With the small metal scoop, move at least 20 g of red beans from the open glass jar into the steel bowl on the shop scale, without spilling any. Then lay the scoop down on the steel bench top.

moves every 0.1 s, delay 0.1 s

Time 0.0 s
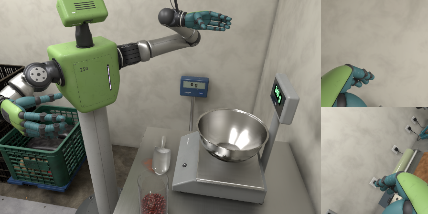C532 R436582379593505536536505407096t515488623i521606624m504606625r487607622l472604602e325636414 L553555489547511413412510453096t515512623i521394624m504394625r487393622l472396602e542597582

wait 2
Li501500500r500511501l500502501
Li502500500m501500500r500542494l502524507
Li502500500m502500500r502563467l506554496
Lm502500500r503551448l507561468
Ll505539455
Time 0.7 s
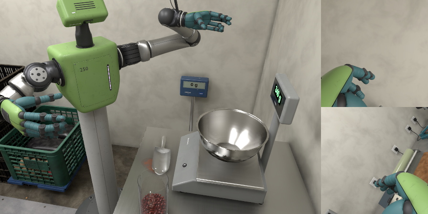C532 R436582379593505536536505407096t515488623i521606624m504606625r487607622l472604602e325636414 L553555489547511413412510453096t515512623i523395624m505394625r488437614l474423609e542597582

Ll501511465
Ll500499484
Lr500499495l500499494
Rt500499499i500502499 Ll501500497
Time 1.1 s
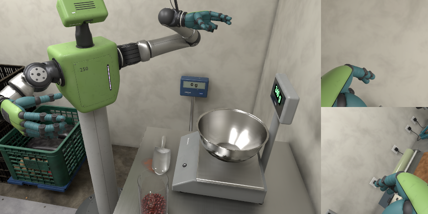C532 R436582379593505536536505407096t515488623i521606624m504606625r487607622l472604602e325636414 L553555489548511413412510453096t515512623i523394624m506394625r490461571l478461563e542597582

Rt500492497i500509496m500505498r500503499
Rt499485492i500518490m500514492r500509495l499505497
Rt500480487i500521486m500516489r500516490l499511492
Rt500483487i500516488m500515488r500517488l498518484
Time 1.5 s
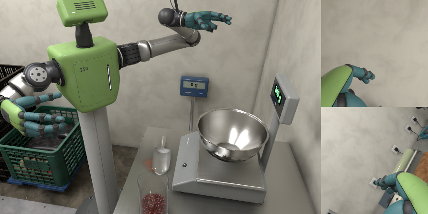C532 R436582379593505536536505407096t515481620i521612622m504612623r487610620l472605602e325636414 L553555489547511413412510453096t515512623i523394624m506394625r490460567l479461560e542597582

Rt500491492i500510490m500509492r500511491l499513487
Rt500495495i500505494m500508493r500507494
Rt500498497m500505496r500506495l499505494
Rl500503497
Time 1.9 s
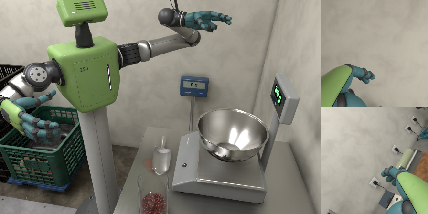C532 R436582379593505536536505407096t515465608i521629609m504626611r487626609l470621588e325636414 L553555489548511413412510453096t515512623i523394624m506394625r490460566l479461560e542597582

Rl500502498
hold
hold
R502506501500501500500 L497509497503501501500t500497501i500506501m500503500
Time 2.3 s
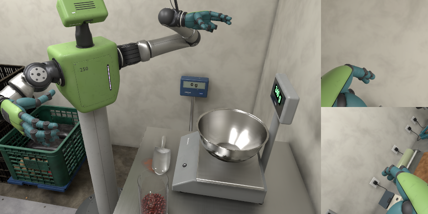C532 R436582379593505536536505407096t515463606i521630607m504630608r487631605l469625584e325636414 L553555489548511413412510453096t515512623i523394624m506394625r490460566l479461560e542597582

R505513502500503500500 L493519494507502503500t500491501i501512501m500509500
R508519504500504501500 L488531490512503505500t500488501i501514501m500512500
R510525505499506501500 L484541487516504507500t500489500i500512500m500512500
R513533506499508502500 L482549485518505508500t500489500i500511500m500512500
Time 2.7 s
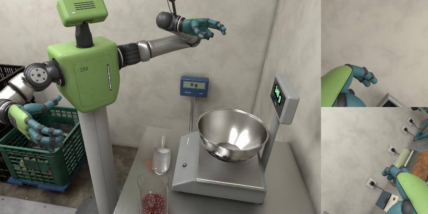C532 R438587380594506533532505406096t515463606i521630607m504630608r487631605l469625584e324637415 L550564486544522413410511457085t515504624i524406626m506402625r490460566l479461560e543597581

R516539508499508502500 L481554483520506509500t500487500i500511500m500512500e504500487
R517540508499509501500 L481555483520506509500t500486500i500511500m500512500e505499483
R517543508500510502500 L479555482520506509500t500488500i500505500m500511500e506501477
R517543508500510502500 L479557482521506510500t500497500i500505500m500505500e507503472
